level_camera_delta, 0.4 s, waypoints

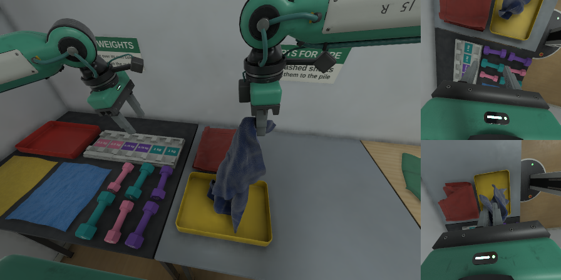R 114 248 302, 14 99 -2, -13 0 -99, 8. L -211 292 388, 22 97 13, -10 15 -98, 60. Base. Head 9 43. Camera 1448, 0 69 73, 100 0 0

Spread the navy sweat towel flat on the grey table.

R500463500500500500497 L499463500 B500500500
